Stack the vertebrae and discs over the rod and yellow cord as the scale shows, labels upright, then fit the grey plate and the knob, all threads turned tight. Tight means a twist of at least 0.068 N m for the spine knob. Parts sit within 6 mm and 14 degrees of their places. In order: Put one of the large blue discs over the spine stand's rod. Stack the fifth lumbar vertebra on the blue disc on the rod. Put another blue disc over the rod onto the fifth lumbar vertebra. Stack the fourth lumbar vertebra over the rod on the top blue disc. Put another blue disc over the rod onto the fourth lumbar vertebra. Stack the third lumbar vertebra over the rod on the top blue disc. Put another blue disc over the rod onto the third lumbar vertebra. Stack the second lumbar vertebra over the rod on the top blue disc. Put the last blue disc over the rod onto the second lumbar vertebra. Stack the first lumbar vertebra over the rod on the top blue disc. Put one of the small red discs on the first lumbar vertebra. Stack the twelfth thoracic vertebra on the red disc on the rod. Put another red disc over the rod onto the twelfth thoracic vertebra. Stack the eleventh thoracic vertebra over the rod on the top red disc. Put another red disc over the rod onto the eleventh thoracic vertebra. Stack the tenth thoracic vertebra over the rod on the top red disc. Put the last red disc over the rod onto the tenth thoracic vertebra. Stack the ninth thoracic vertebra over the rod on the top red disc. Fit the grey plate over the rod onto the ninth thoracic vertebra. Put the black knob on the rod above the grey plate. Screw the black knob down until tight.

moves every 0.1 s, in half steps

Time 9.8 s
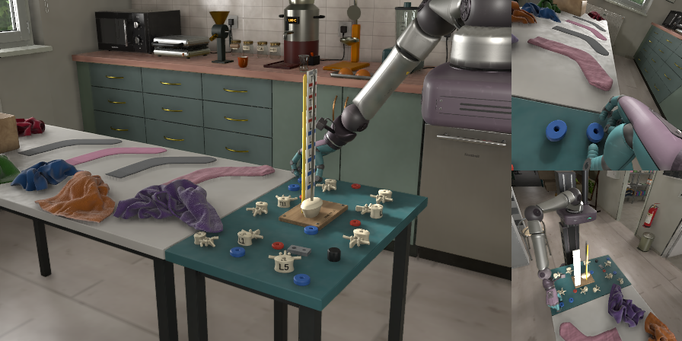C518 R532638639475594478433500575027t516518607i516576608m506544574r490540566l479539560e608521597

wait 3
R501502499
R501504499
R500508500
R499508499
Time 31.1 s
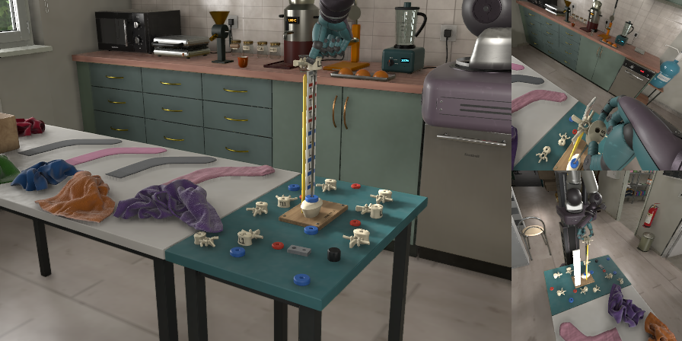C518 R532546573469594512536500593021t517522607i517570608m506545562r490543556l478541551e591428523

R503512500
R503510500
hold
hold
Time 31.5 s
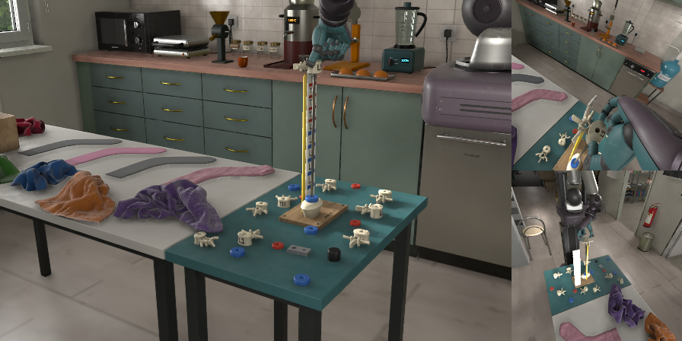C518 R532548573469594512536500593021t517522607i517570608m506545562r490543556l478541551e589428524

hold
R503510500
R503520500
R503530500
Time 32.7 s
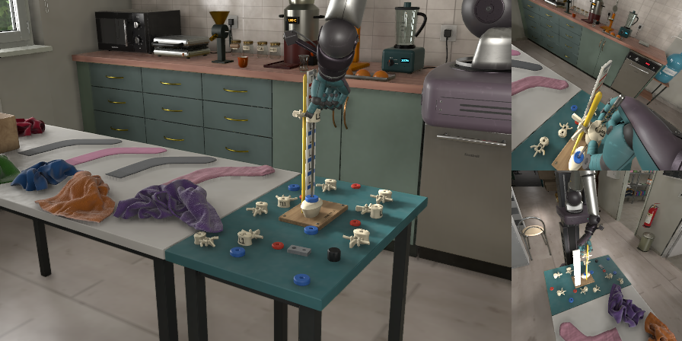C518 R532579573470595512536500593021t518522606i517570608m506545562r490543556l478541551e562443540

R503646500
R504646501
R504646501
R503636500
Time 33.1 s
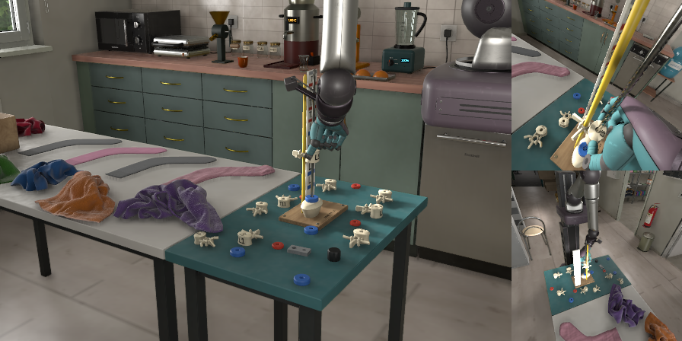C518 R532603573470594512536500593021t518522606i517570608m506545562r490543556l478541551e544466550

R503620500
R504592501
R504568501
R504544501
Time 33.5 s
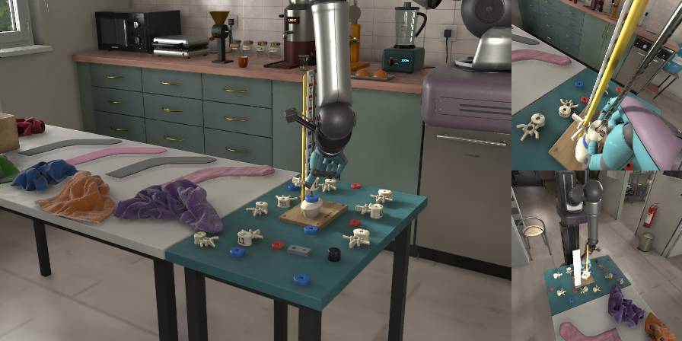C518 R532619573469594512536500593021t518522606i517570608m506545562r490543556l478541551e537484554

R503530500
R503518500
R503512500t499508497
hold
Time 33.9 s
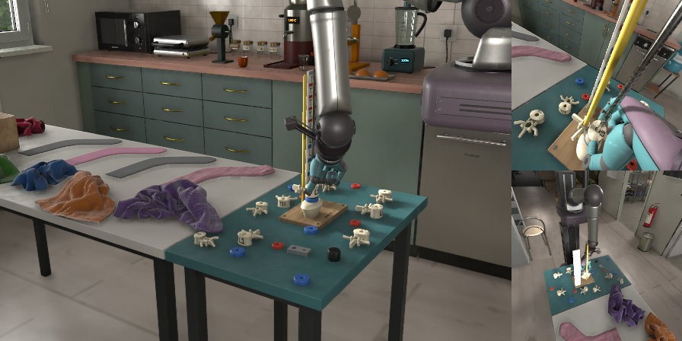C518 R532622572469594512537500593021t518522607i517570608m506545562r490543556l478541551e535489555

R501504501
hold
hold
hold
Rt499506498i501493498
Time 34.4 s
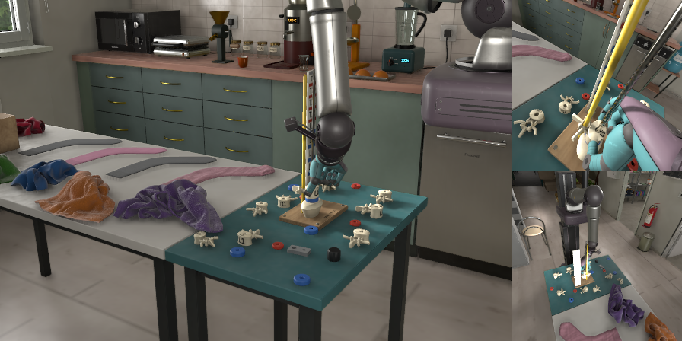C518 R532623573469594512537500593021t518522607i517570608m506545562r490543556l478541551e535489555

Rt499502499i500498499
Rt500499500i500501500
Rt500496500i500503500
Rt498495500i499505500
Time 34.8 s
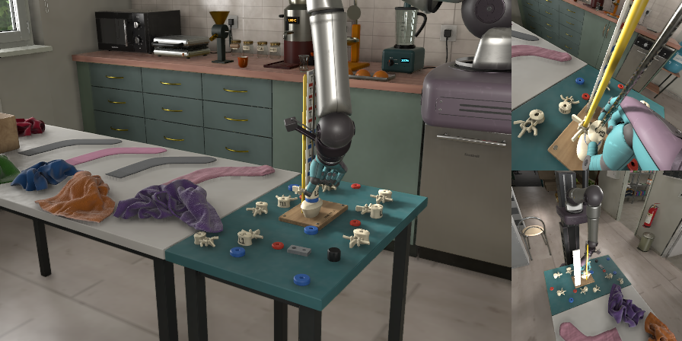C518 R532622573469594512537500593024t518520607i517572608m506545562r490543556l478541551e535489555

R503498500t498493501i499508499m500499505r500498504l500499504
Rt499496500i499506499m500498507r500499504l500499503
Rt500498500i500503500m500498508r500498507l501498506
Rt500501500m500500506r500500504l501499503
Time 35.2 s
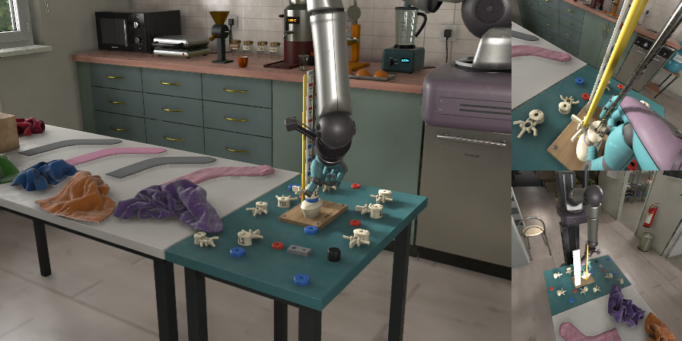C518 R532622573469594512537500593031t516515607i516579608m506543570r490541561l478540555e535489555

Rm500501505r500500504
R503498500r500500502l500500502
R506494497500508500500m500500502r500500502
R510488493499520499500r500500502
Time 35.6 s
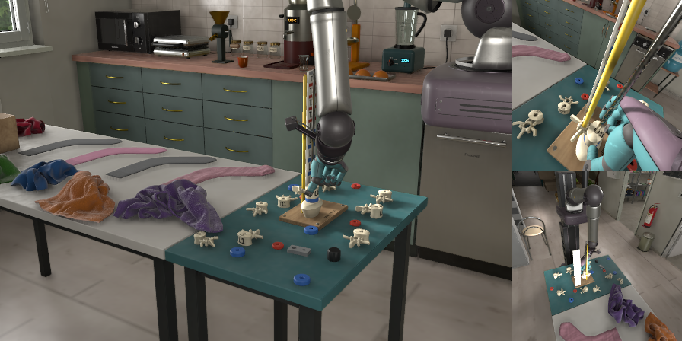C518 R533622573470594512537500593030t516516607i516579608m506544574r490541564l478539558e535489555

R511484486497538497500l501500502
R511484480497556497500r500499501
R507490473497570497500r500499501e503496503
R501500465499576499500t500502499i500497500e502512510
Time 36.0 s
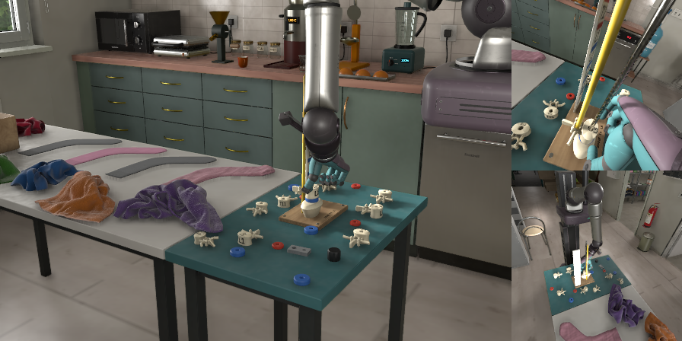C518 R534620570475595519561500579030t516516607i516579608m506544574r490541566l479539559e535486554

R494512455499580499500t500502500
R488526446500580500500t500502499
R479540435504578501500
R475550428506572503500
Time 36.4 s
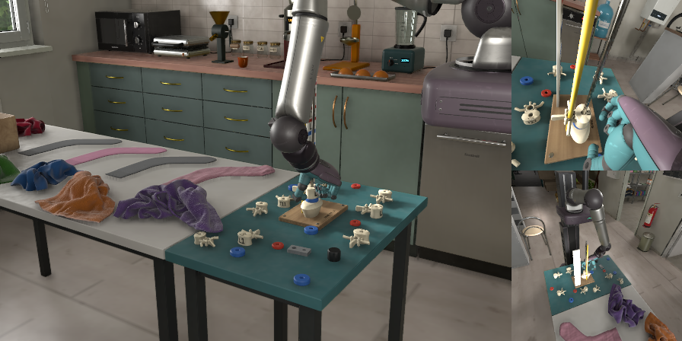C518 R532624561487595530592500540027t516518606i516576608m506544574r490540566l479539560e534493555

R475550431506556503500
R479542444506538503500
R487526465504522501500
hold
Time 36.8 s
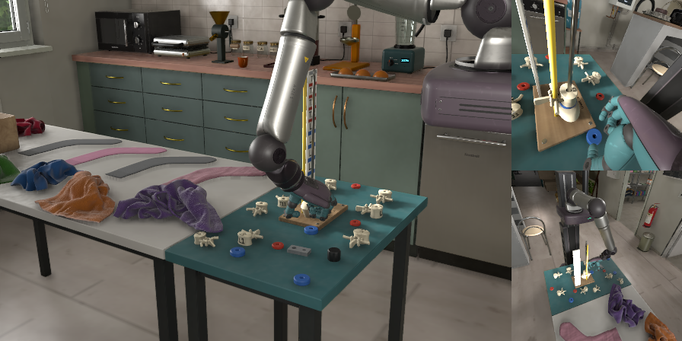C518 R529631553493593535598500519026t516518606i516576608m506544574r490540566l479539560e530504552

hold
hold
hold
R509514503
R514528503
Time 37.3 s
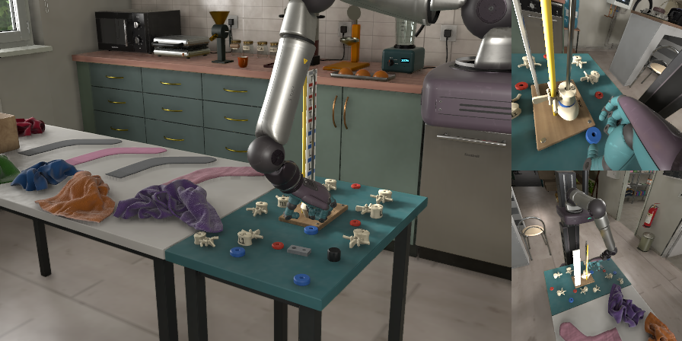C518 R529631553494593535598500518026t516518606i516576608m506544574r490540566l479539560e530505552

R516542504
R514546503t501504500i501495500
R509540503
R506530500t501504500i501495500
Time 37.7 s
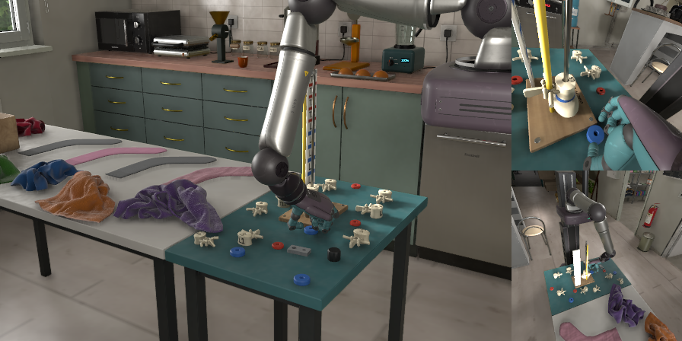C518 R530638553494593535598500518024t516520606i517574608m506544574r490540566l479539560e529511552

R503516500i500499500
hold
Rt499497500i500499499
Rt499499500i500496499m500500499r500500499l500500499
Rt500503499i501493498m500500497r500500497l500500497
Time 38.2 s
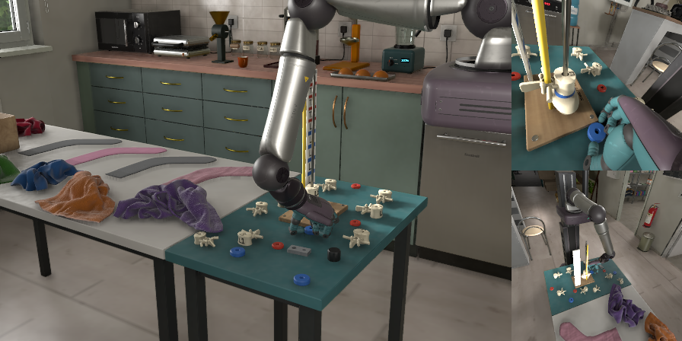C518 R531641553494593535598500518021t516521606i517571608m506544574r490540566l479539559e529513551

Rt500505499i501492498l501500497
Rm500500497r500500497
Rt501505499i502492497m500500497r500500497l501501498
Rt501505499i501492497m500500497l500500498
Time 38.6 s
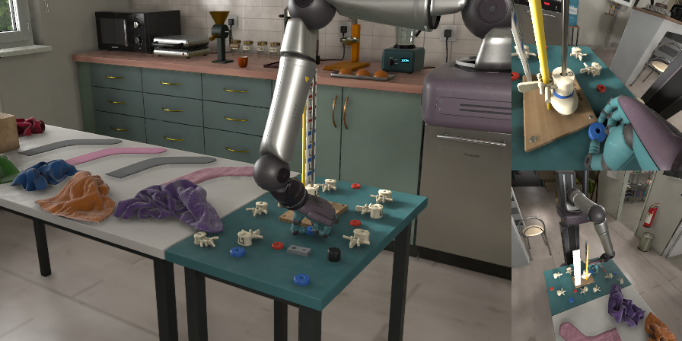C518 R531641553494593535598500518017t516524606i517569608m506544570r490540562l479539556e529513551

Rm500500497r500500497l500500498
Ri501492497m500500497r500500497l500500498
Rm500500497l500501498
Rm500500497r500501497l500501498
R499494504m500500497l500501498
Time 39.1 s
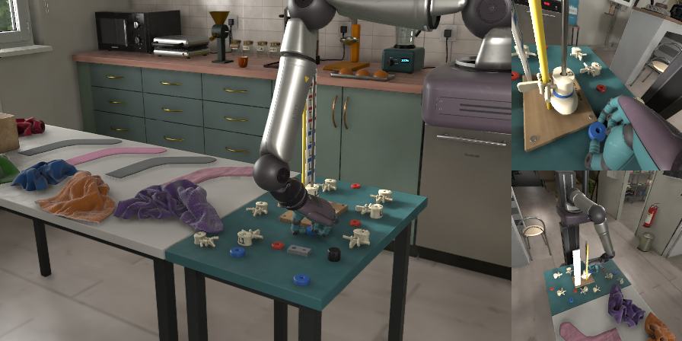C518 R531641553494593535598500518016t516525606i517569607m506544565r490540558l478540553e529513551

R499482504
R499466504500498500500
R501436504501496501500m500501499r500501499l500501499
R506400503501494501500
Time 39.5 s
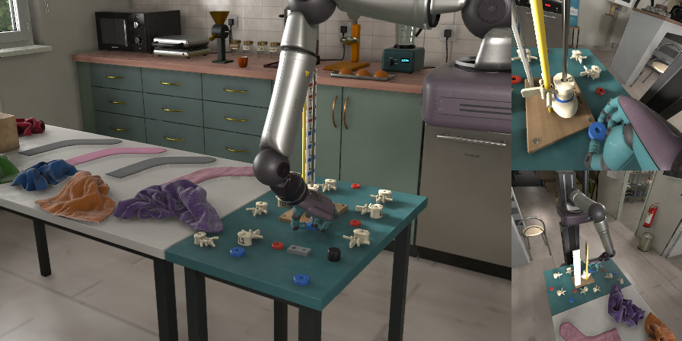C518 R531636553493593535598500519016t517525606i517568607m506544563r490541557l478541551e530509552

R511372497501492501500i501492498
R515354496501490499500t500502499i501495499r499502499
R515350493501492499500m500500501r499501500l501500501
R514350494501492499500
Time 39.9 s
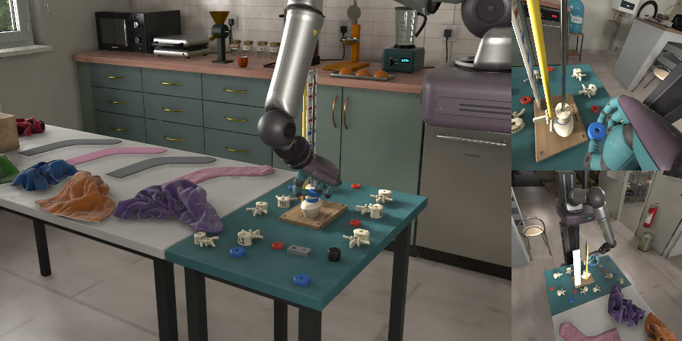C518 R532614552491593535597500524016t517525606i517568608m506545563r490543556l478542551e534488553

R514350497500494500500t500503499i501494498
R513352501t500504499i501493498
R511352505t500505498m500500499l500500499
R507354513499498499500t500506498i501492497
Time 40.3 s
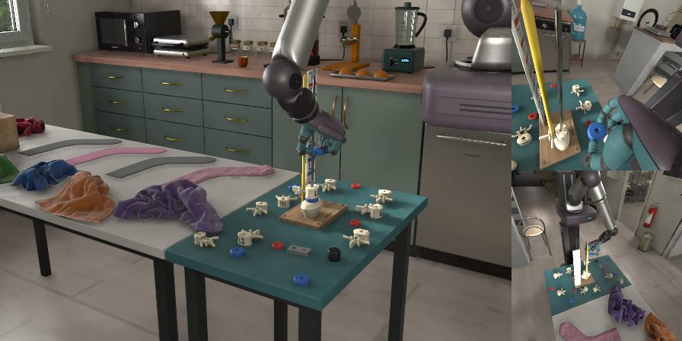C518 R534590552490593535596500527016t517525607i517567608m506545564r489543557l478542552e545467552

R505358521
R503360531r500501499
R501366542
R499370552500502500500
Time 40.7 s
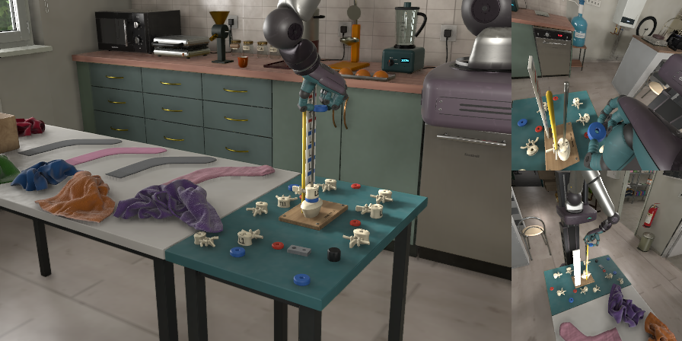C518 R534567556490593534596500527016t517525607i517567608m506545563r490543556l478542551e561449549

R497384564500504500500
R495400571
R495426568
R497454558
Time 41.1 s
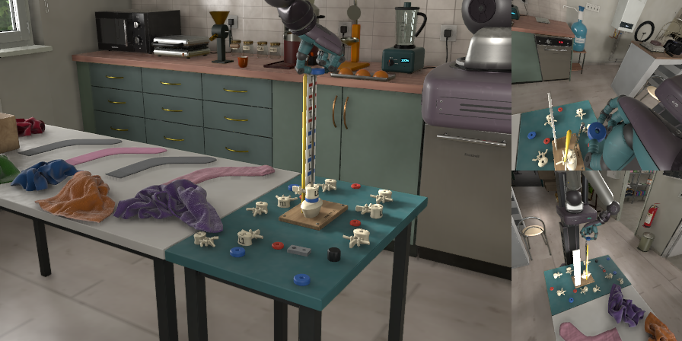C518 R533549567491594534597500526016t517525607i517567608m506545563r490543556l478542551e574440546

R498480542
R500498525t499504498i501494498
R502506513t499502499i500496499r500500501l500500501
Rm500500502r500499501l501499501
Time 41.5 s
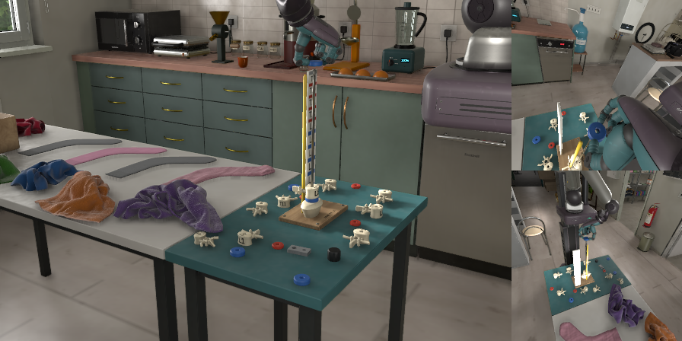C518 R533548573491594534597500526016t517525607i517567608m506545563r490543556l478542551e575440547

Rr500499502l501499502
Ri501496498m500500502
hold
hold
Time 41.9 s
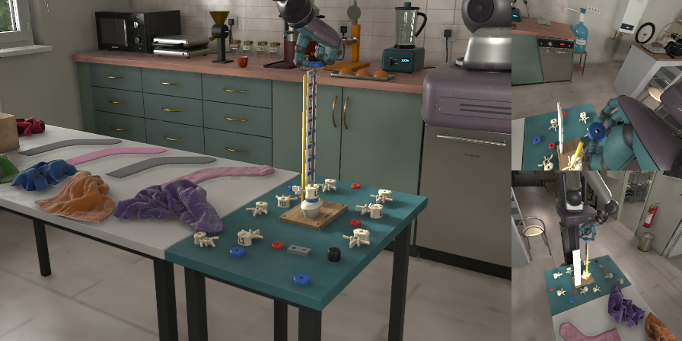C518 R533548573491593534597500526016t517525607i517568608m506545565r490542558l479541553e575440547

hold
R500500500
R499502499
R499508499
R500512500
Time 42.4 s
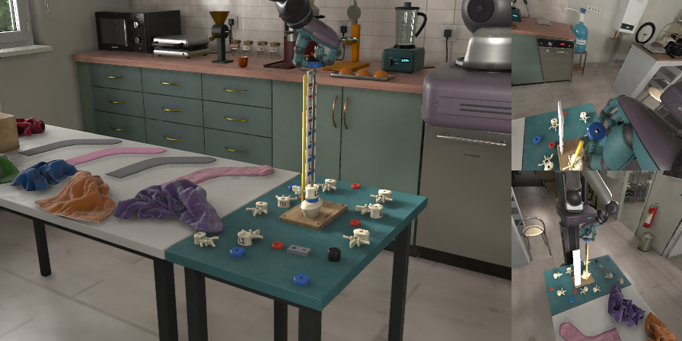C518 R532548573491593534597500526016t517525607i517568608m506545565r490542558l479541553e574441548

R501516499
R503520500
R503532500
R503548500
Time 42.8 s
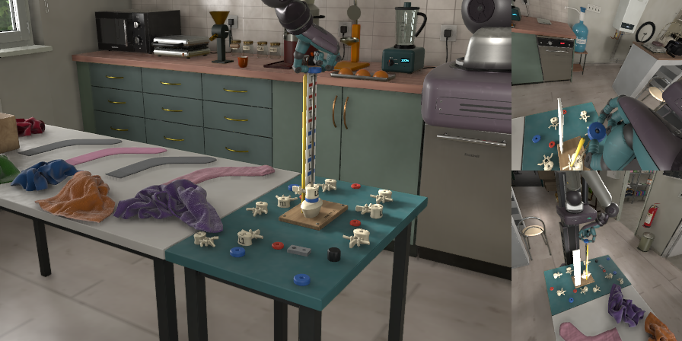C518 R532551573491593534597500526016t517525607i517568608m506545565r490542558l479541553e572442549

R503572500
R503592500
R501616499
R501632499m500500501r500500501
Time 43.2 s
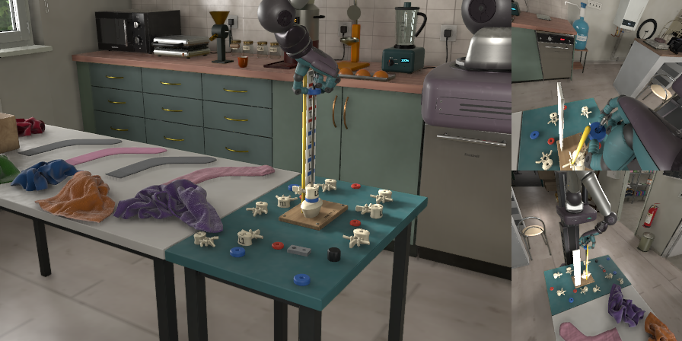C518 R532566573491593534597500526016t517525607i517568608m506545565r490542558l479541553e564450554

R503642500t500503498i500495498r500499500e423600545
R503646500t500504498i501494498m500500499r500500499l500500499
R504646499m500500498r500501498l500501499
R504646499t500505498i501493498
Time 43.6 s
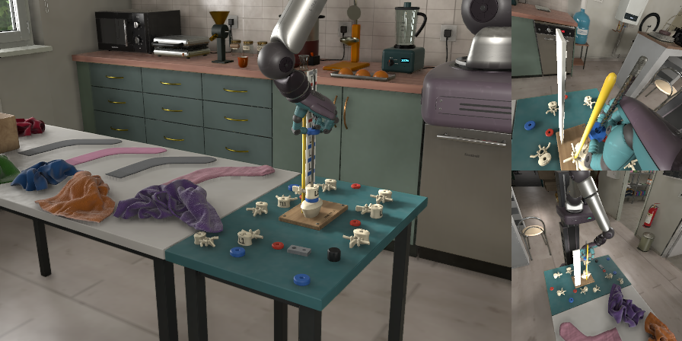C518 R532590573491593534597500526016t517525607i517568608m506545565r490542557l478541552e552467561

R503638500t500506497i501492497m500500498l500501499
R503626500r500500499
R503600500
R504572499
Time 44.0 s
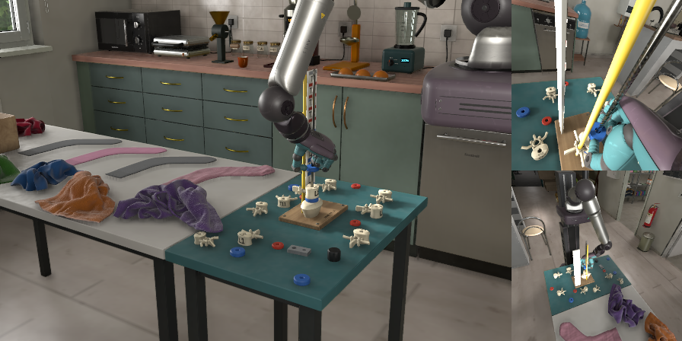C518 R532609573491593534597500526016t517525606i517568608m506545563r490543556l478542551e542485563

R503548500
R503530500t500504498i501493498
R501520499t500502499i501495499
R501514499i501496499m500500501r500500501l501499501
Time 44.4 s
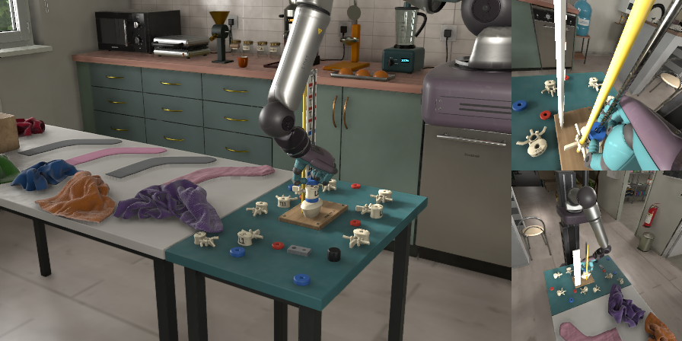C518 R532618573491593534597500526016t517525606i517568608m506545563r490543556l478542551e540490563

Rm500500502
R501506501r500500502l501499502
Rm500500502
R503502500
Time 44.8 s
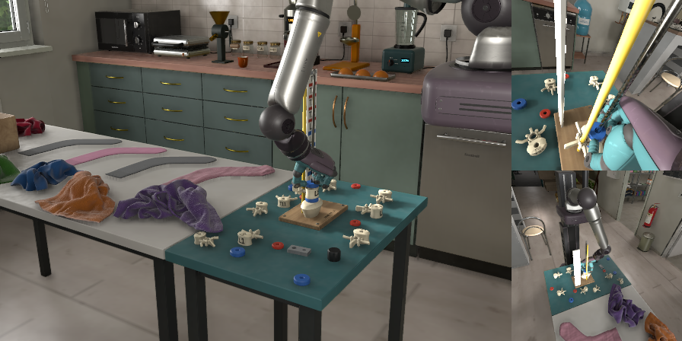C518 R532619573491593534597500526016t517525607i517568608m506545565r490543558l479541553e540492563

hold
hold
hold
Rt500501499i500497499
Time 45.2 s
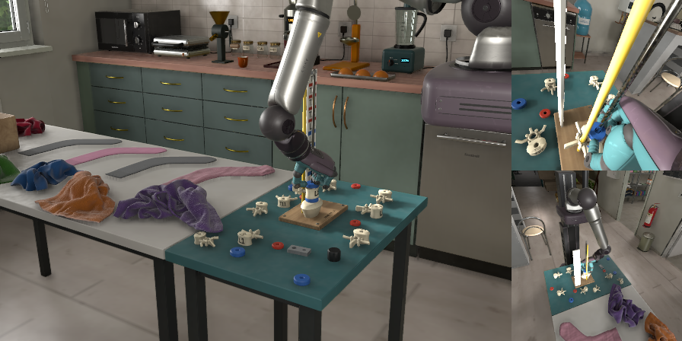C518 R532619573491593534597500526016t517525607i517568608m506545565r490543558l479541553e540492563

Ri500499500
R503498500t500499500i500501500
Rt499497500i500503500
Rt499494501i500505499
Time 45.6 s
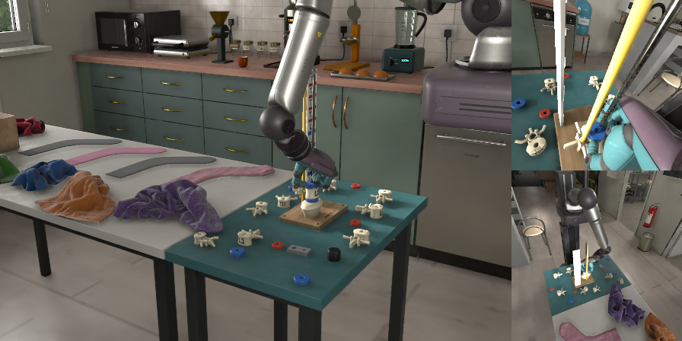C518 R532619573491593534597500526018t517524607i517569609m506545565r490543558l479541553e540492563

Rt498492500i499508499m500499504r500498503l500499502
R500498500t499495500i499506500m500500506
Rt500498499i499503500m500500506r500499502l501498503
Rt501501500m500500505r500500502l501498503
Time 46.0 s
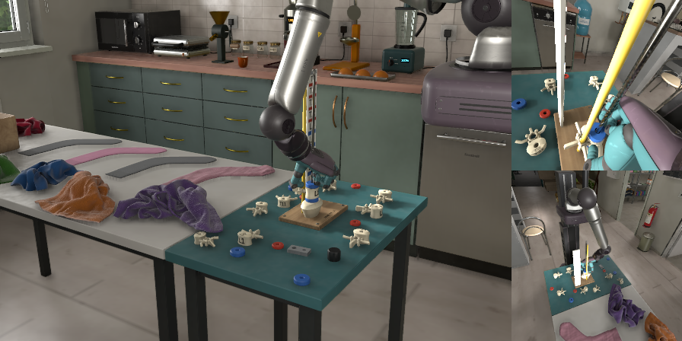C518 R532619573491593534597500526028t516517607i516576608m506544571r490541561l479539556e540492563

Rr500500502
R503498497t500499500i500501499l500500502
R507496487500496500500i500501500m500500501r500500502
R515498476501490499500i500501500r500500502l500500501
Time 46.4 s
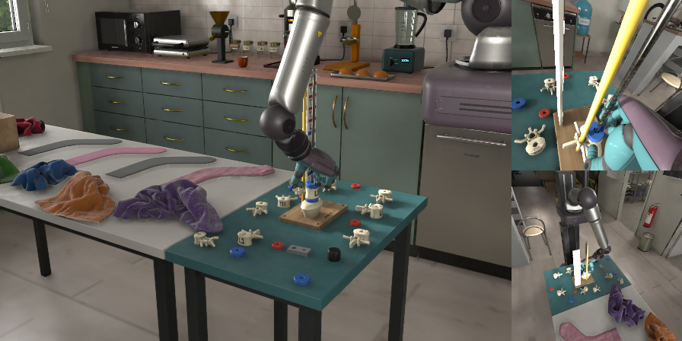C518 R533619572490593534596500527029t516517607i516577607m506544574r490541564l479538558e540491563

R526500470501476496500r500500502l500500501
R543506472503462494500r500500502l500500501
R569516486503450494500l500501501
R593528501501444499500
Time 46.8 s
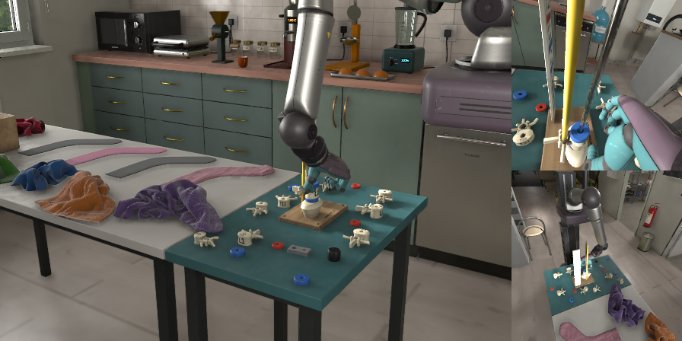C518 R540621568486593533588497547029t516517607i516577608m506544574r490541566l478539559e537491558

R618538517499450501500e492530500
R633544526496458504500e502546521
R638544533496464504500e510564535
R628538535494466503500e520566545
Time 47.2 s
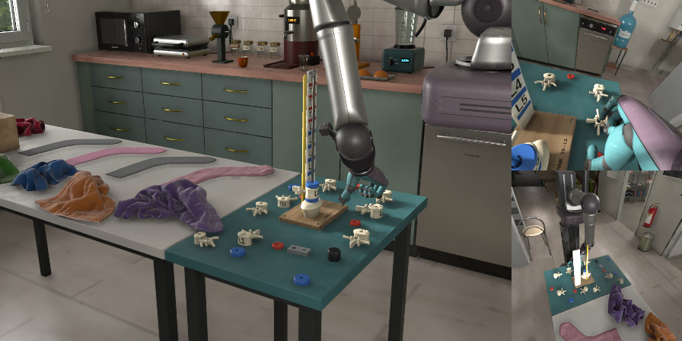C518 R561628572477593527574499567029t516517607i516577608m506544574r490541566l478539559e536498560

R601528528496470501500e522560541
R570518520497474500500r500499500e516544529
R538508509500482500500
hold
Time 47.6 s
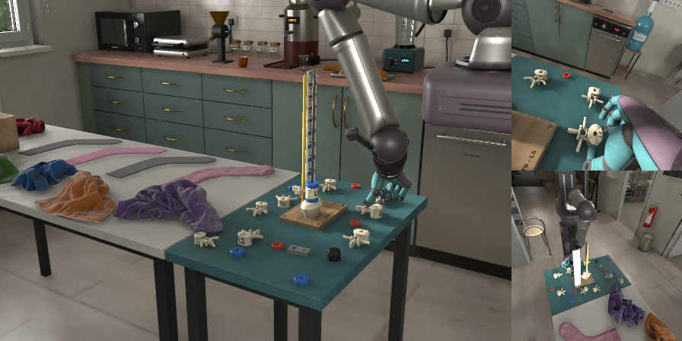C518 R572631575473594522564500577029t516517607i516577608m506544574r490540566l478539559e539506565

hold
R501500501
R501500501
hold
R503504503
R504514504
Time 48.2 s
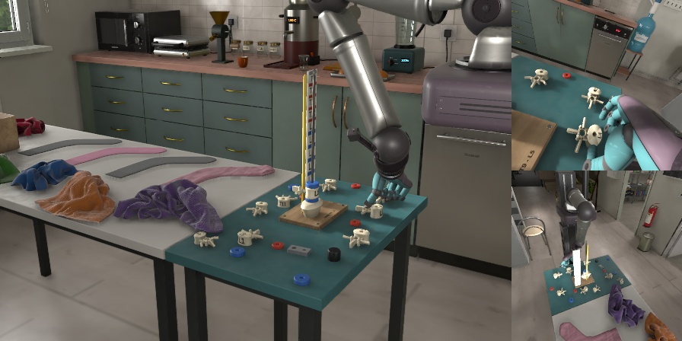C518 R572631576473594523564500577029t516517607i516577608m506544574r490540566l478539559e539507566

R504524504
R504530504
R503528503t500505500i500495500
R503522503
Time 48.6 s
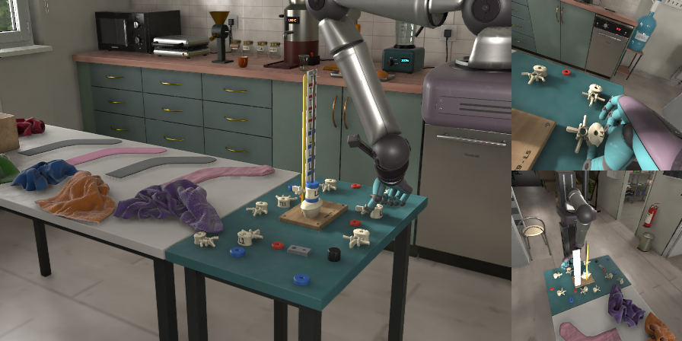C518 R572635576473594523564500577028t516517607i516577608m506544574r490540566l478539559e539511566

R503514500i501495500
R503508500t501503500i501495500
R500504500i501495500
Rt500498500i500499500
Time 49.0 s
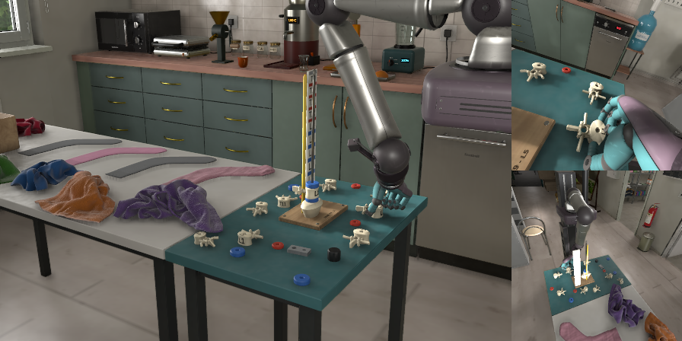C518 R573637577473594523564500577021t517522607i517571608m506544574r490540566l478539559e539513566

Rt500501499i500498499m500500499r500500499l501500499
Rt500505498i501495497m500500497r500500497l501500497
Rt500508498i501493497
Rm500500497r500500497
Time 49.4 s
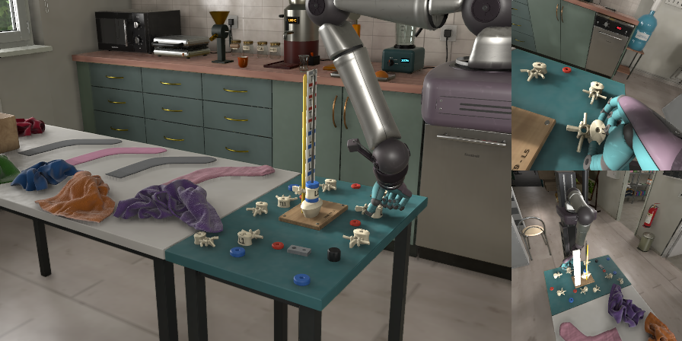C518 R572637577473594523564500577020t517522606i517570607m506544572r490540564l479539557e539513566

Rt500508498i501491498m500500497r500500497l501500498
Rm500500497l501500498
Rm500500497r500500497l500500498
Rm500500497r500500497l500500498
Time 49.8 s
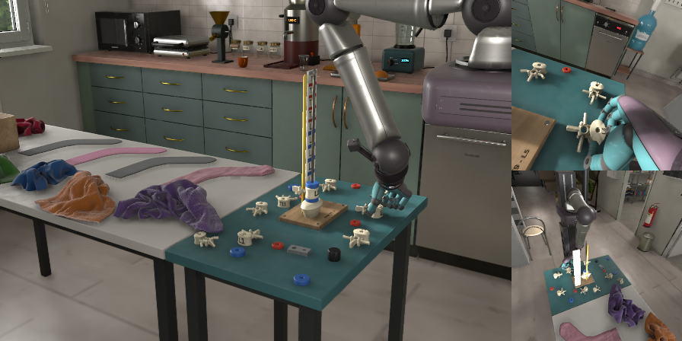C518 R572637577473594523564500577019t516523606i517570607m506544568r490540560l479539554e539513566

hold
R501498499m500500497r500501498l500501498
R501492499
R500480500
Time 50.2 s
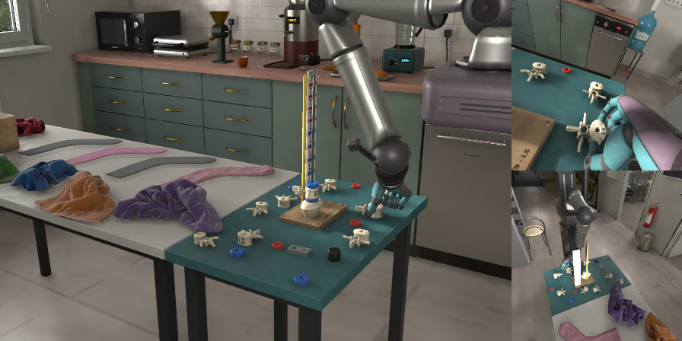C518 R572637576473594522564500577019t516523607i517570608m506544565r491540558l479540552e539513566

R494462500501500499500m500501498r499501498l500501499
R483428500503500494500
R470394499506500491500
R458370498505502489500r500502499l500501499
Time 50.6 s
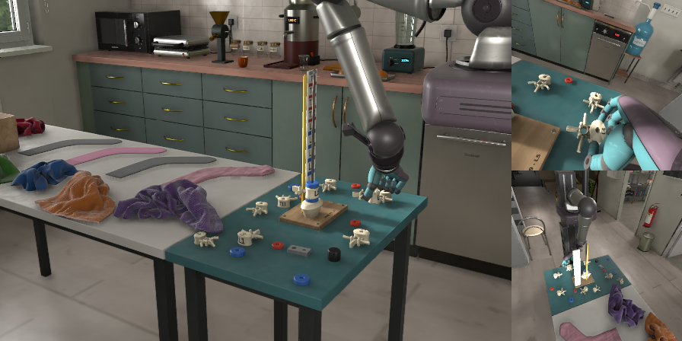C518 R569625577476594524564496577020t516523607i517570608m506545563r490541556l478541551e538502564

R452360498507502487500
R450358494507502484500
R453358494507502484500
R456358494507502484500
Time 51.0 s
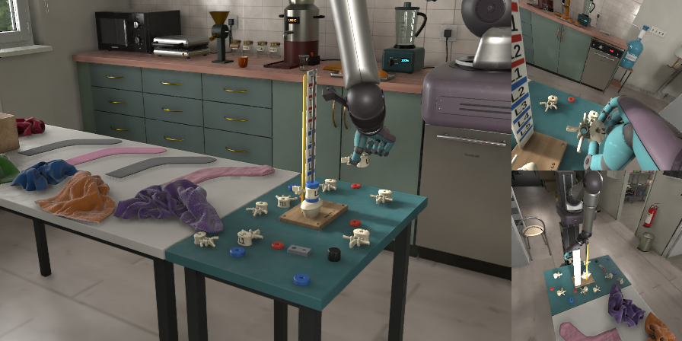C518 R561601576484595528564488576020t516523607i517570608m506545563r490543556l478542551e539475551

R460358492505504486500
R466358492504504487500
R470356491501504487500
R474356489500502489500
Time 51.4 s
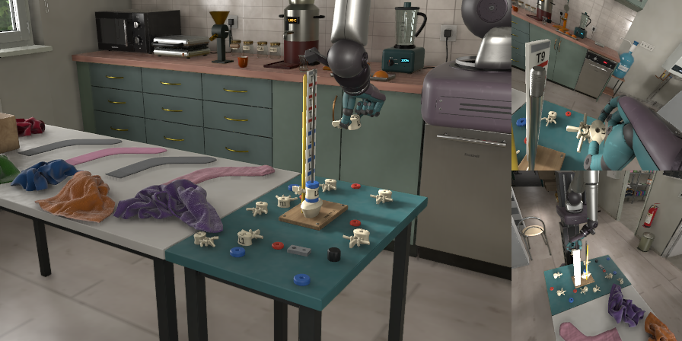C518 R555578575492595531564481574020t516523607i517570608m506545563r490543556l478542551e552451539

R476354490500502492500
R477356489499502496500
R476362490497504503500
R470378491494502509500
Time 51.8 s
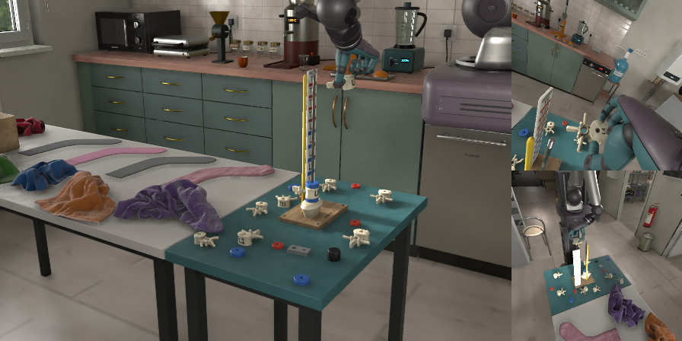C518 R551554573494595530565481573020t516523607i517570608m506545563r490543556l478542551e573434529

R462400491492502514500
R449428495492500520500
R436454500493500524500
R428482503495500526500
